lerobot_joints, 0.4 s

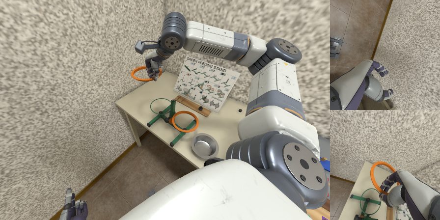R joints 107 64 -89 118 74 -78 54, 532 -260 1217, 3 1 -100, 100 2 3, 7, tips 16 34 124, 24 56 125, 6 56 125, -10 43 56, -22 42 51. L joints 11 59 -79 137 -36 -87 -111, 371 237 944, 100 -9 0, -4 -42 91, 46, tips 15 -17 125, 24 -77 126, 7 -77 125, -9 -40 66, -22 -39 60. Torso joints 791. Base. Head -34 48. Camera 116 -44 1502, 56 -37 -74, -56 -83 0
{"right_j1.pos": 107.4, "right_j2.pos": 64.5, "right_j3.pos": -88.8, "right_j4.pos": 117.7, "right_j5.pos": 74.1, "right_j6.pos": -77.7, "right_j7.pos": 54.0, "right_grip.pos": 7, "right_thumb_x.pos": 15.6, "right_thumb_y.pos": 34.5, "right_thumb_z.pos": 123.8, "right_index_x.pos": 23.8, "right_index_y.pos": 56.0, "right_index_z.pos": 125.0, "right_middle_x.pos": 6.4, "right_middle_y.pos": 56.0, "right_middle_z.pos": 125.3, "right_ring_x.pos": -10.1, "right_ring_y.pos": 42.7, "right_ring_z.pos": 55.7, "right_little_x.pos": -22.0, "right_little_y.pos": 41.9, "right_little_z.pos": 50.8, "left_j1.pos": 11.1, "left_j2.pos": 58.5, "left_j3.pos": -78.6, "left_j4.pos": 137.1, "left_j5.pos": -35.8, "left_j6.pos": -87.3, "left_j7.pos": -111.4, "left_grip.pos": 48, "left_thumb_x.pos": 15.2, "left_thumb_y.pos": -16.6, "left_thumb_z.pos": 124.5, "left_index_x.pos": 24.0, "left_index_y.pos": -77.2, "left_index_z.pos": 125.9, "left_middle_x.pos": 6.6, "left_middle_y.pos": -77.4, "left_middle_z.pos": 125.4, "left_ring_x.pos": -9.5, "left_ring_y.pos": -40.0, "left_ring_z.pos": 65.8, "left_little_x.pos": -21.6, "left_little_y.pos": -38.9, "left_little_z.pos": 59.5, "t1.pos": 791.5, "forward.pos": 0.0, "left.pos": 0.0, "turn_left.pos": 0.0, "pan.pos": -33.7, "tilt.pos": 47.5}

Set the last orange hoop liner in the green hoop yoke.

{"right_j1.pos": 102.3, "right_j2.pos": 74.0, "right_j3.pos": -87.9, "right_j4.pos": 114.3, "right_j5.pos": 83.1, "right_j6.pos": -64.7, "right_j7.pos": 25.7, "right_grip.pos": 0, "right_thumb_x.pos": 17.5, "right_thumb_y.pos": 50.5, "right_thumb_z.pos": 118.1, "right_index_x.pos": 22.4, "right_index_y.pos": 48.5, "right_index_z.pos": 122.2, "right_middle_x.pos": 5.6, "right_middle_y.pos": 46.4, "right_middle_z.pos": 120.5, "right_ring_x.pos": -10.2, "right_ring_y.pos": 42.9, "right_ring_z.pos": 55.4, "right_little_x.pos": -21.6, "right_little_y.pos": 41.9, "right_little_z.pos": 50.8, "left_j1.pos": 11.1, "left_j2.pos": 58.5, "left_j3.pos": -78.6, "left_j4.pos": 137.1, "left_j5.pos": -35.8, "left_j6.pos": -87.3, "left_j7.pos": -111.4, "left_grip.pos": 48, "left_thumb_x.pos": 15.1, "left_thumb_y.pos": -16.1, "left_thumb_z.pos": 124.5, "left_index_x.pos": 23.6, "left_index_y.pos": -77.4, "left_index_z.pos": 125.8, "left_middle_x.pos": 6.6, "left_middle_y.pos": -77.6, "left_middle_z.pos": 125.4, "left_ring_x.pos": -9.4, "left_ring_y.pos": -40.0, "left_ring_z.pos": 65.9, "left_little_x.pos": -21.4, "left_little_y.pos": -38.9, "left_little_z.pos": 59.6, "t1.pos": 791.5, "forward.pos": 0.0, "left.pos": 0.0, "turn_left.pos": 0.0, "pan.pos": -33.6, "tilt.pos": 47.6}
